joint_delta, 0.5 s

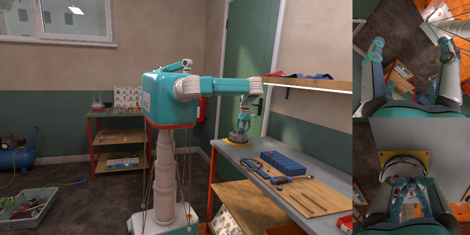R joints 88 33 -95 77 -83 69 23, 517 -120 93, 0 0 -100, -81 -59 0, 11, tips 0 -12 122, 11 0 123, 0 12 122, -13 0 122. L joints 52 93 -20 129 -65 106 -34, 299 363 330, 0 0 -100, 0 -100 0, 126, tips 0 73 123, 73 0 123, 0 -73 123, -73 0 123. Torso joints 471. Base. Camera -366 -1096 482, 36 90 -24, 93 -36 3

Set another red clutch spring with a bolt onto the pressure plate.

R494494497494496494500489t500504498i492500497m500494497r507500497 B500500500
